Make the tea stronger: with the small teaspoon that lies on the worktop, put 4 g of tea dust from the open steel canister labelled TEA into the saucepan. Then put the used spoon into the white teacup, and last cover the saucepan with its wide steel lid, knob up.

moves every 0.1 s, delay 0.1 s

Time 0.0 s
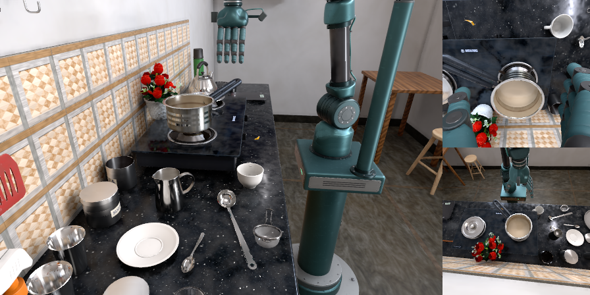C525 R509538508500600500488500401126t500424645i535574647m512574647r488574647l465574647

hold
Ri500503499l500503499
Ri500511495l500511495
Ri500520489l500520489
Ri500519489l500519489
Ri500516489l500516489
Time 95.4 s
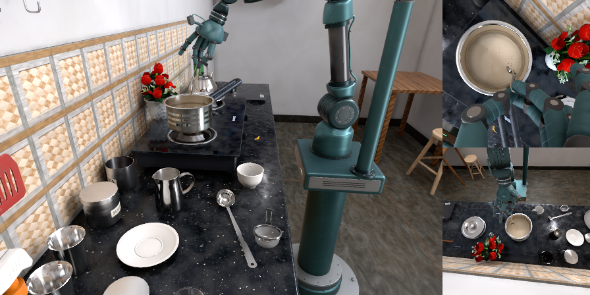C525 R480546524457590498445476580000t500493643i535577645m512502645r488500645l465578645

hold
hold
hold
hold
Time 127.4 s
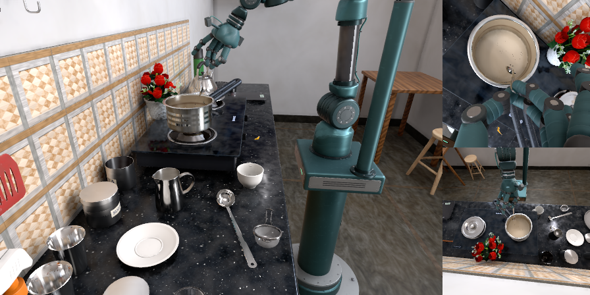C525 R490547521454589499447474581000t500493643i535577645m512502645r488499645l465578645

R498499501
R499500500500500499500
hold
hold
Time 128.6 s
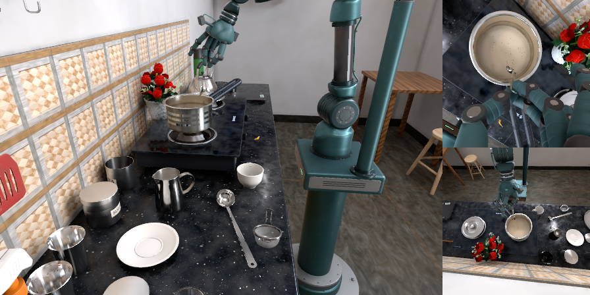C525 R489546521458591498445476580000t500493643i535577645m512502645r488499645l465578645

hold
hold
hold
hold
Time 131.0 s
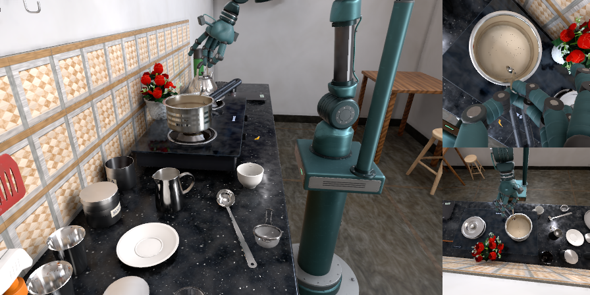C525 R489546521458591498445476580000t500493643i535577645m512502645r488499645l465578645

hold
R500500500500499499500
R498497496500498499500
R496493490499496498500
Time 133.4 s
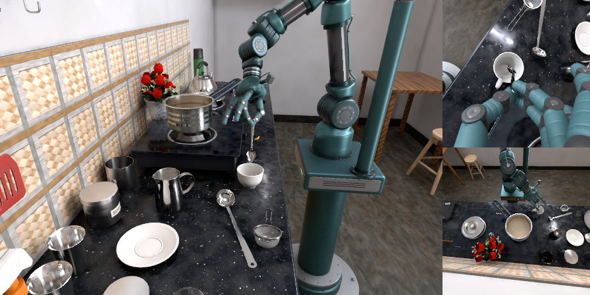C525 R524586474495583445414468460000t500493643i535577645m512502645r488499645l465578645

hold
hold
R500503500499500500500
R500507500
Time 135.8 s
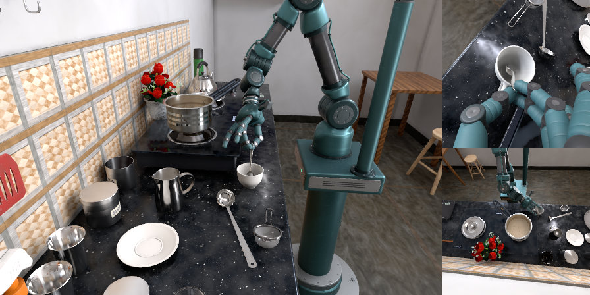C525 R524608476493572431415459466000t500491643i535577645m512505646r488501645l465578645

Rt500493500i500508496m500508499r500509500l500508496
Rt500489501i500515492m500514500r500513501l500514492
Rt500486501i500516491m500514501r500516501l500519488
Rt500487501i500513491m500511501r500514501l500513491
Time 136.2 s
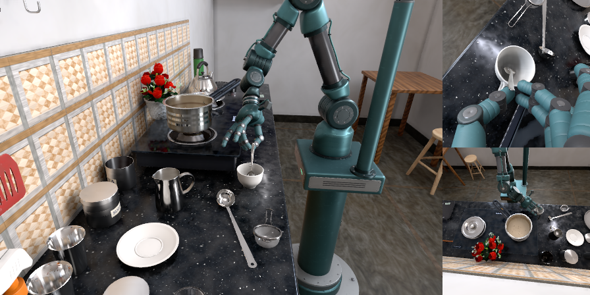C525 R524608476493572431415459466010t500485644i535588640m512515646r488511646l465588640

Rt500491500i500510492l500511492
Ri500508493
Ri500506495l500504496
hold
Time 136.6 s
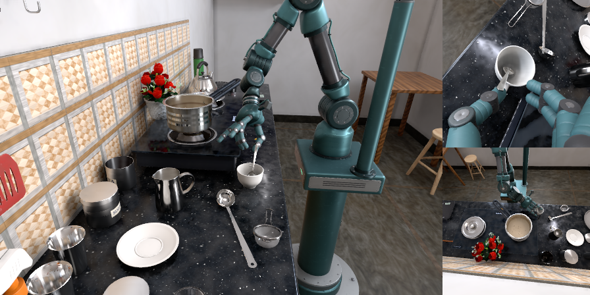C525 R524608476493572431415459466029t500475644i535600631m512523646r488522646l465602630

Rt500499500l500501499
hold
Rl500503498
Rl500504497
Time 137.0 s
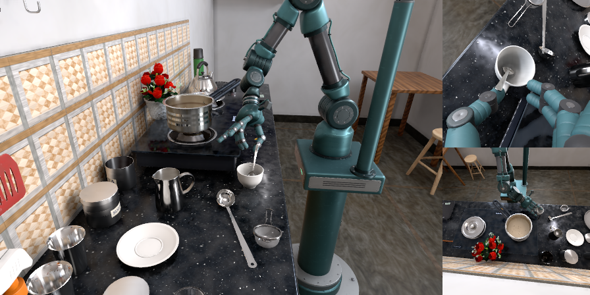C525 R524608476493572431415459466030t500474644i535602629m512523646r488522646l465600631

Rl500502498
R501500501
R501500503l500501499
R502500507
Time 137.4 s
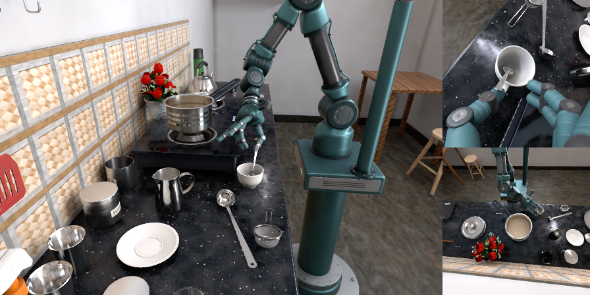C525 R524608476493572431415459466030t500474644i535602629m512523646r488522646l465601631

R503500509
R504495510503499500500t500501500
R505489510506499499500
R505478509510499498500
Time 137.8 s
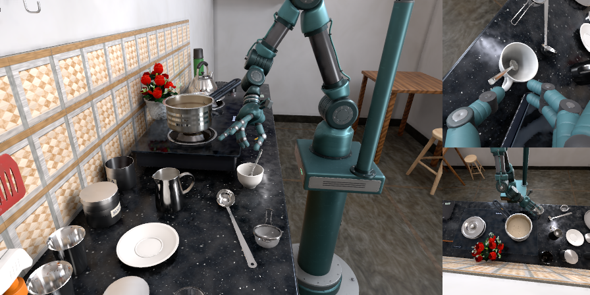C525 R526607480494574433416460464030t500474644i535602629m512523646r488522646l465601630

R504468506514499498500t500498500m500503500r500503500
R500457500518499498500t500494500m500506500r500506500
R494450497521498498500r500506500
R488447502522495501500
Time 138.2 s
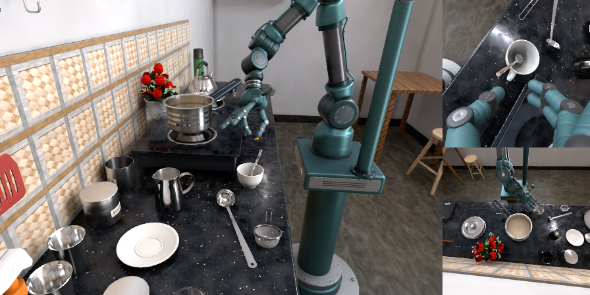C525 R526592482497587450415471456036t500472644i535602629m512526646r488526646l465601630

R482449511521492504500
R475455525520485507500
R470461536519478508500
R470464543517474506500
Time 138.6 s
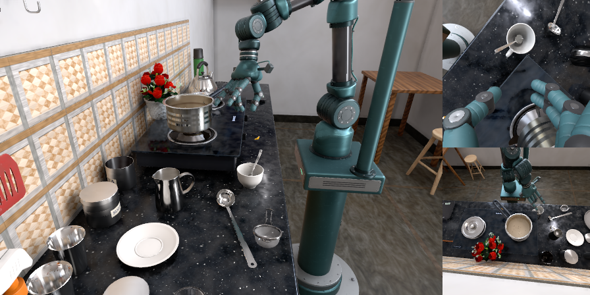C525 R518572490496597478426482435041t500469644i535602629m512529646r488529646l465601630

R472465546515473503500
R473466551512475501500
R474469555510479499500
R476476560507485498500
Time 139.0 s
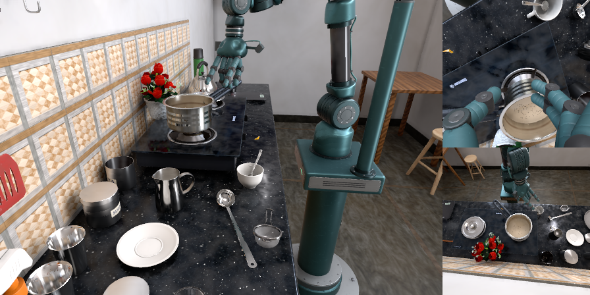C525 R508558507496600494451492413042t500469644i535602629m512529646r488529646l465601630

R476483564504491498500
R478491568502497499500
R480499570502501499500
R484503571501503500500
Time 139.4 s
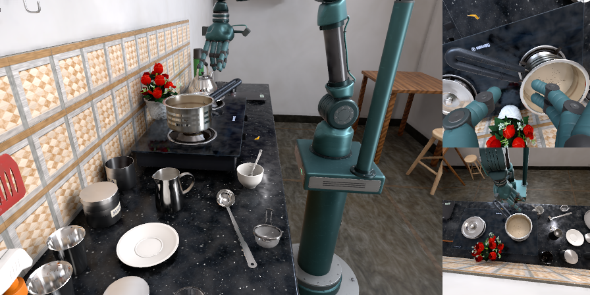C525 R498550537499600499464499407042t500469644i535602629m512529646r488529646l465601630

R487505572501505500500
R492506573501505500500
R495508571501505500500
R497513566501504500500
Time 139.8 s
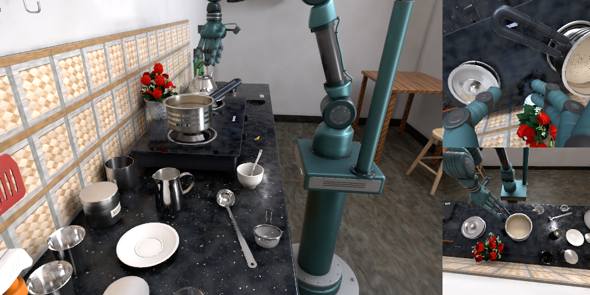C525 R493551566499600500458499409042t500469644i535602629m512529646r488529646l465601630

R497518560501504500500
R495525551
R492530543
R490537536500501500500
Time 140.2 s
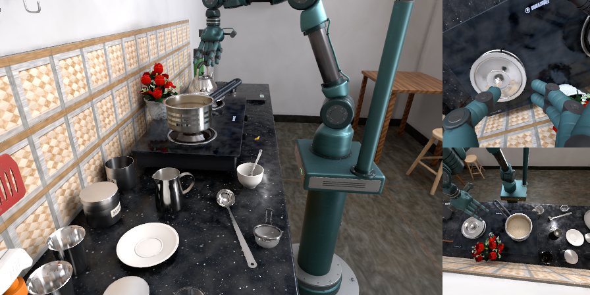C525 R491559590499600500454500411042t500469644i535602629m512529646r488529646l465601630

R489541530
R490539524
R491535520
R494525514501500501500
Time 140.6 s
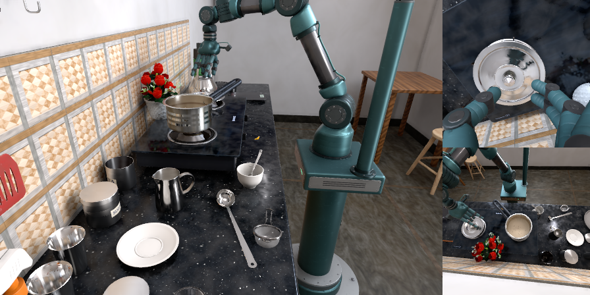C525 R487575602499600500453499412042t500469644i535602629m512529646r488529646l465601630

R496516508
R499507503
hold
hold
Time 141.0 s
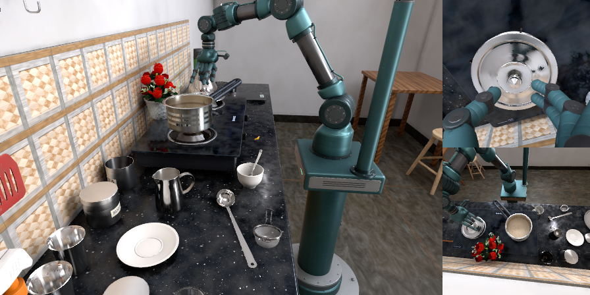C525 R486581605499600500453500412042t500469644i535602629m512529646r488529646l465601630

hold
R498503501
R495509503
R492517506
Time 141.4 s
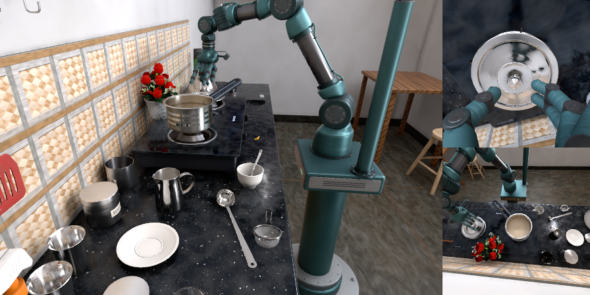C525 R485582606499600500453500412042t500469644i535602629m512529646r488529646l465601630

R490521507
R491522506
R495520503
R498516501
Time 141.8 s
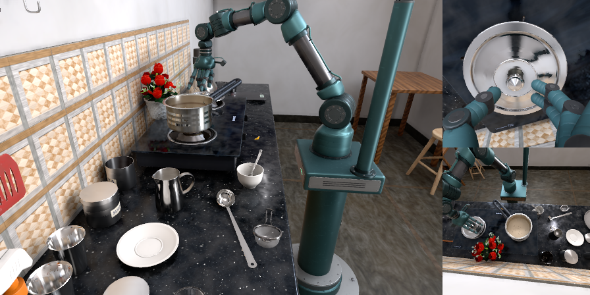C525 R482591608499600500453500412042t500469644i535602629m512529646r488529646l465601630

R499512500
R500508500
R500505500
R500502500
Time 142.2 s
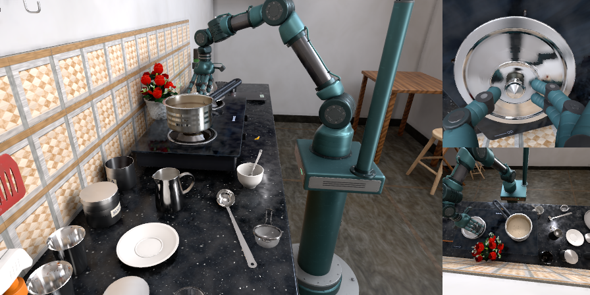C525 R481596608499600500453500412042t500469644i535602629m512529646r488529646l465601630

hold
hold
Rt500503500m500497500r500497500l500501499
Rt500505500m500495500r500496500
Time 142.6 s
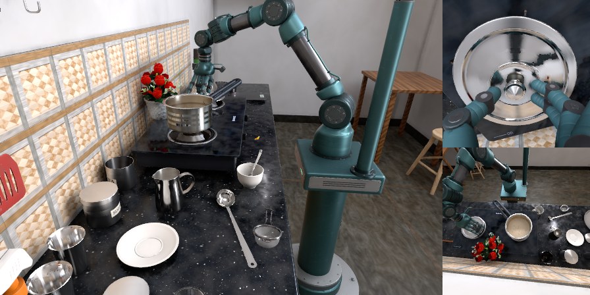C525 R481596608499600500453500412042t500469644i535602629m512529646r488529646l465601630

Rr500496500
Rt500505500m500495500r500496500
Rt500505500m500495500r500496500l500502498
Rt500505500m500495500r500496500
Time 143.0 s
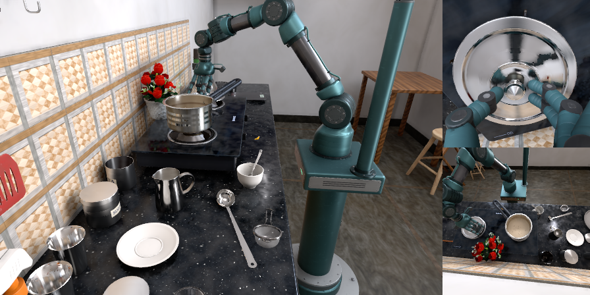C525 R481596608499600500453500412032t500474644i535602629m512523646r488524646l465601631

Rt500499500m500495500r500496500
Rt500499500m500495500r500496500
Rm500501500r500496500
Rm500501500r500496500
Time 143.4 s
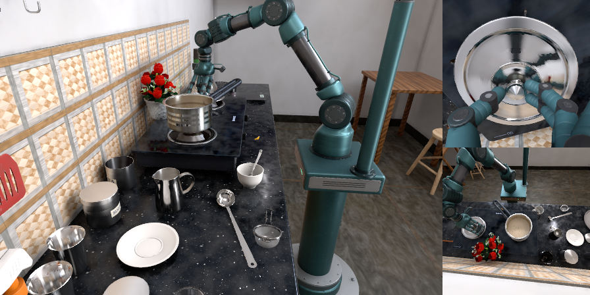C525 R481596608499600500453500412026t500474644i535602629m512518647r488519646l465600631

Rr500496500
Rt500503499m500497499r500499499
Rt500508498i500496504m500493498r500496498l500499500
Rt500510497i500494505m500493498r500495498l500495504
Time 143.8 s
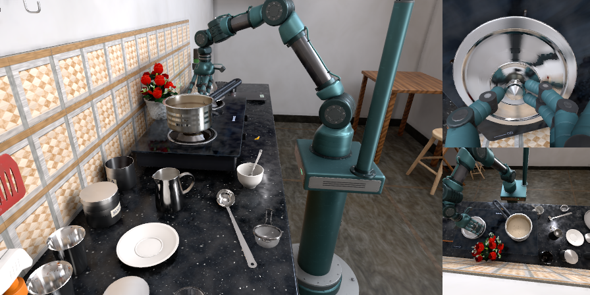C525 R481596608499600500453500412025t500474644i535602629m512518646r488518646l465600632

Ri500494505m500494498r500494498l500494505
Rt500504499i500494505m500497499r500497499l500496503
Ri500494505r500498500l500501499
Rt500502500i500497502m500498500l500503498
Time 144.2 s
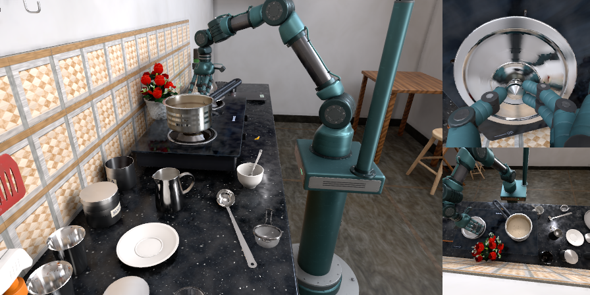C525 R481596608499600500453500412020t500478643i535596635m512516646r488516645l465592638

Rt500503500i500502499r500498500l500502498
Rt500501500i500502498m500499500r500499500l500499500
Rt500500499i500503498m500500499r500500499l500498501
R500502500t500499500m500501500r500501500l500499501
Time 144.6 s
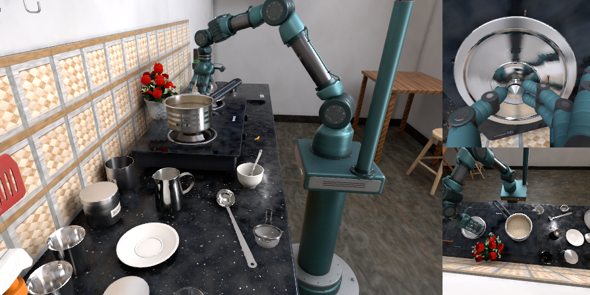C525 R481596608499600500453500412021t500477644i535592638m512516646r488516646l465594636

Rm500501500l500499501
Rt500499500m500501500r500502500l500500501
Rt500498500m500502500
Rt500495500m500504500r500504500
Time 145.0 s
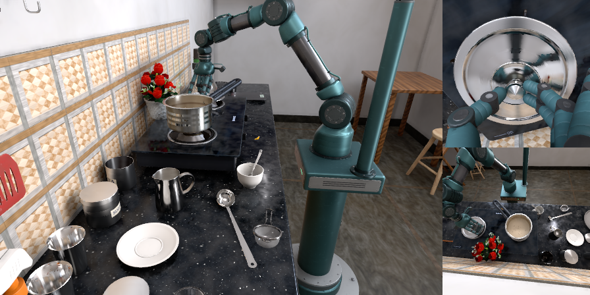C525 R481596608499600500453500412023t500477643i535594636m512517646r488518646l465593637

Rt500495500m500505500r500504500
Rm500503500
Rt500498500i500503497m500504500r500504500l500504497
Rt500500501i500505496m500503501r500503501l500507495
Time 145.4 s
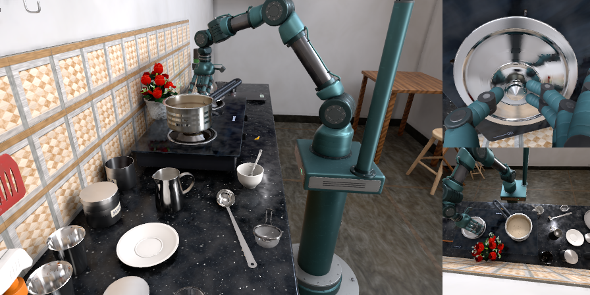C525 R481596608499600500453500412031t500472644i535594636m512522646r488522646l465593637

R500501500i500507494l500507494
R500503500i500507494r500502501
R500504500i500504497m500501500r500501500l500504496
Ri500504496
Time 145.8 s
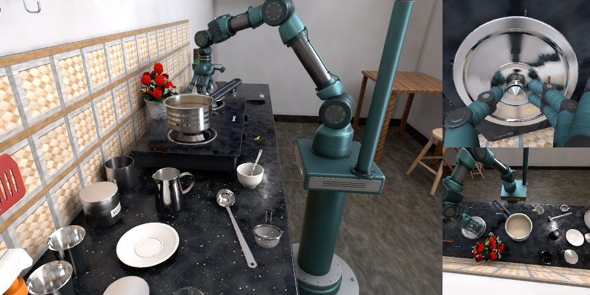C525 R481597608499600500453500412035t500472644i535599633m512525647r488525647l465598634

Rl500505496
hold
Rl500503497
Rl500503497
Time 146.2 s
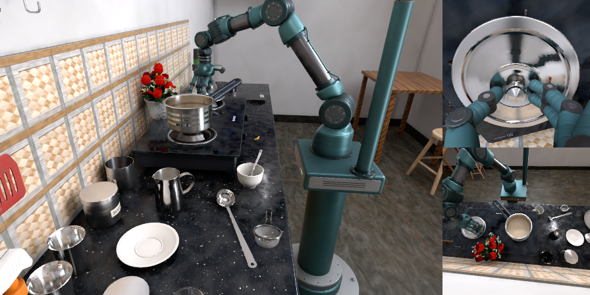C525 R481597608499600500453500412035t500472644i535602629m512525646r488525646l465600631

Rt500504500m500497500r500497500
Rt500505500m500495500r500495500
Rt500505500
Rt500501500m500495500r500495500
